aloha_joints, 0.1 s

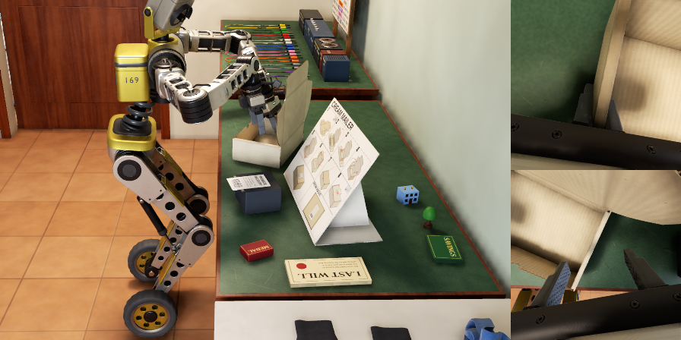R joints 93 79 -80 135 -89 91 -132, 338 -279 147, 19 2 -98, 14 -99 0, 76. L joints 86 16 -102 102 60 -66 64, 453 -35 22, 37 -20 -91, -49 -87 0, 9. Torso joints 326. Base. Camera 55 -2137 915, 13 89 -44, 99 -14 3
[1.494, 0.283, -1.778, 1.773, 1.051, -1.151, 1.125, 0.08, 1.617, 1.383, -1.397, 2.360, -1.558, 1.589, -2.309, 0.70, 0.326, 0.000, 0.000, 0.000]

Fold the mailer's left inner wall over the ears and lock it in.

[1.495, 0.283, -1.776, 1.774, 1.053, -1.153, 1.125, 0.44, 1.616, 1.382, -1.398, 2.359, -1.560, 1.588, -2.307, 0.70, 0.326, 0.000, 0.000, 0.000]
